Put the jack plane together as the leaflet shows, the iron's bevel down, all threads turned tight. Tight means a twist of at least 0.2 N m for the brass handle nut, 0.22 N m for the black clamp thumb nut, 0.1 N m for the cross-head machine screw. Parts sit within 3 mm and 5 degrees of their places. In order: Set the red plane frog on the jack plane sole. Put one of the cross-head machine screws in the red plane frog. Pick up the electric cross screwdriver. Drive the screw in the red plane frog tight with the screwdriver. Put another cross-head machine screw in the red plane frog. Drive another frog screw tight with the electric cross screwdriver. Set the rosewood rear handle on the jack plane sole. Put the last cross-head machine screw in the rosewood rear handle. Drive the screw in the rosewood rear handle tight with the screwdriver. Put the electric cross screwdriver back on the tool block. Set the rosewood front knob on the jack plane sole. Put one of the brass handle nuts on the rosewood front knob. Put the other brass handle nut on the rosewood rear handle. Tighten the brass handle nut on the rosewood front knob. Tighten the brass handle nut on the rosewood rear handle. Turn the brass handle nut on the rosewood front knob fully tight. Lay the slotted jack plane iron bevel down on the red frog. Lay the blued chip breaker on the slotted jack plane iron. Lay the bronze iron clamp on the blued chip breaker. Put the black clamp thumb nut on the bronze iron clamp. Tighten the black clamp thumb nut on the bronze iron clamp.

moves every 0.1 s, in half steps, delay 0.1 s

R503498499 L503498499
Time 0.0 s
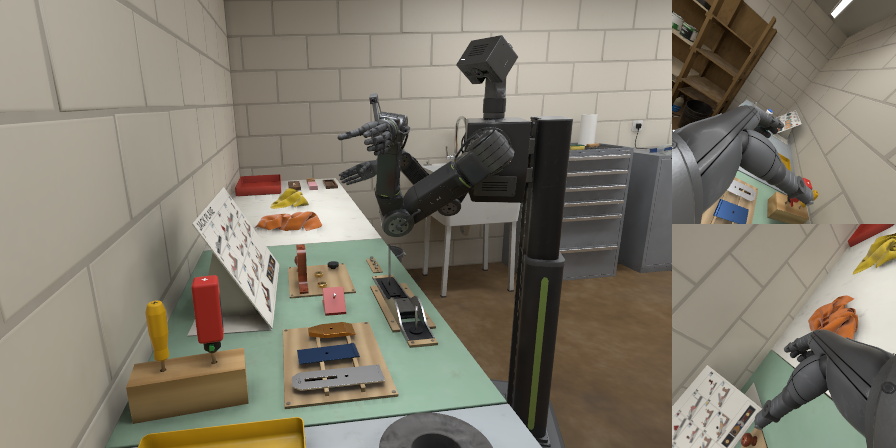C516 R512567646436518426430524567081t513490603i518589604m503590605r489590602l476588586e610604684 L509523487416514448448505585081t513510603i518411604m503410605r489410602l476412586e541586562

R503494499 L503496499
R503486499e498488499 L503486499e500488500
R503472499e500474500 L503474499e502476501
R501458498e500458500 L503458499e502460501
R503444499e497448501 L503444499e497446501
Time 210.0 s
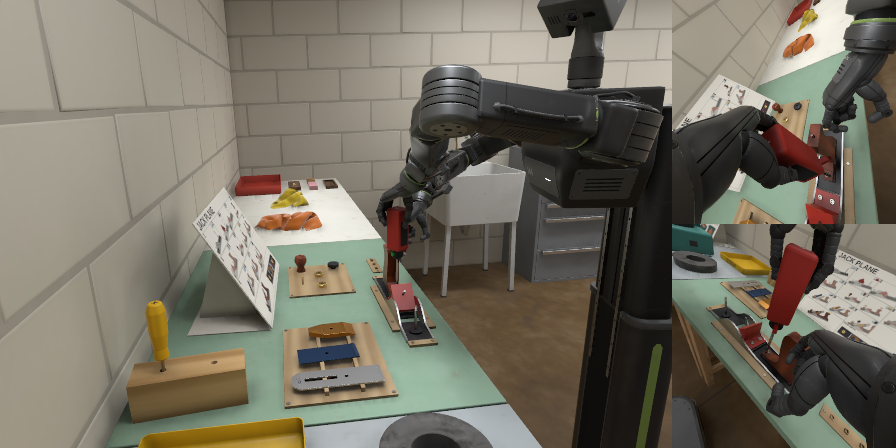C516 R552600540516594469411500455018t514518590i514561592m505537562r492534556l482533550e617545617 L536579520503600505573502432035t506486604i518439605m505437605r489438603l476442592e545506432

L501496498
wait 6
L507496497
L508494498
L511488498
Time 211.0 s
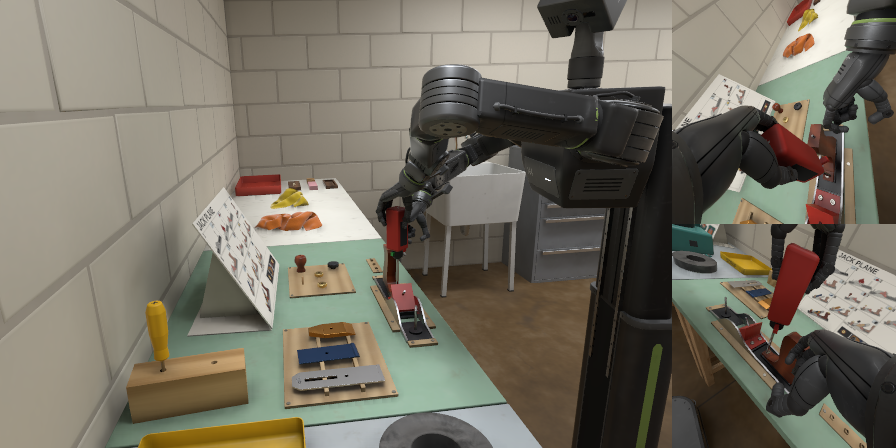C516 R552600540516594469411500455018t514518590i514561592m505537562r492534556l482533550e617545617 L536579520503600505573502432035t506486604i518439605m505437605r489438603l476442592e545506432

L508482498e503484502
L501478498e504478501
L494478498
L488480499
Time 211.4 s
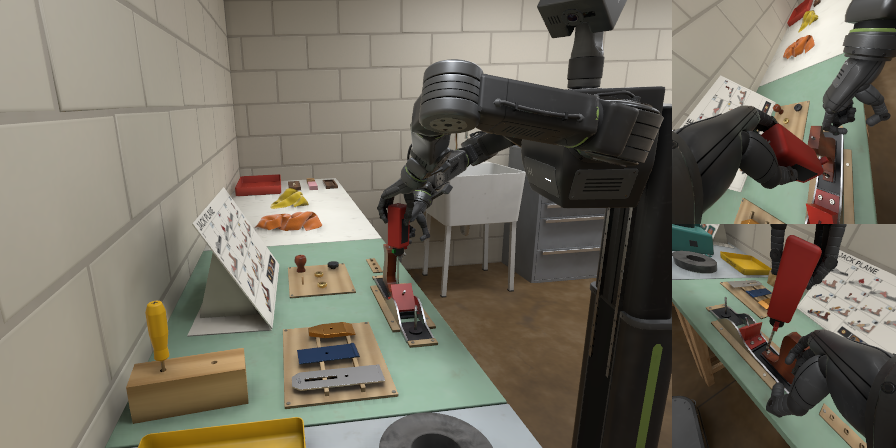C516 R552600540516594469411500455018t514518590i514561592m505537562r492534556l482533550e617545617 L537576520502600505573502432035t506486604i518439605m505437605r489438603l476442592e546503432

L488486499
L491490499t508457482
hold
hold
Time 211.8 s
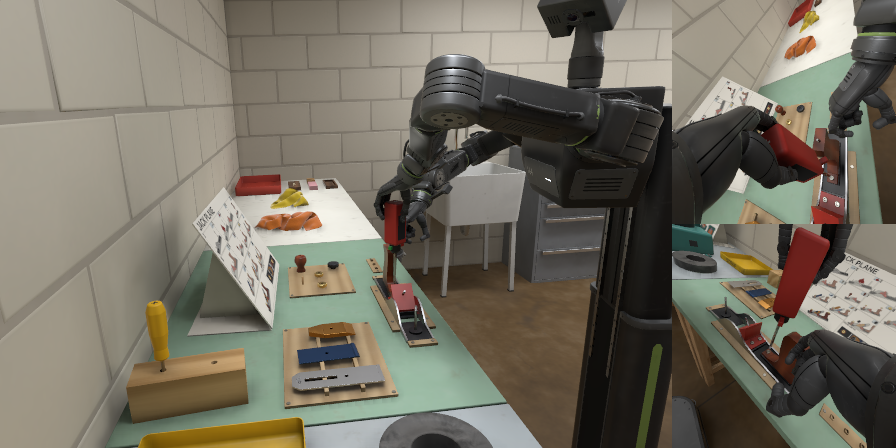C516 R552600540516594469411500455018t514518590i514561592m505537562r492534556l482533550e617545617 L535575520502600505573502432035t505486604i518439605m505437605r489438603l476442592e546502432

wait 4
L502500497
L502504497
L502510497
L502514497
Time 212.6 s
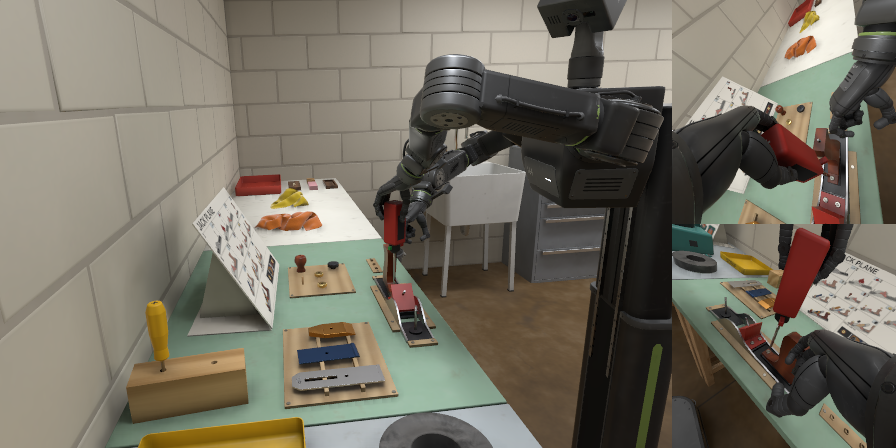C516 R552600540516594469411500455018t514518590i514561592m505537562r492534556l482533550e617545617 L535575520503600505573502432035t505486604i518439605m505437605r489438603l476442592e546503432

L502514497t507457482r502507499
L502512497500500500500
L502510497
L504510498
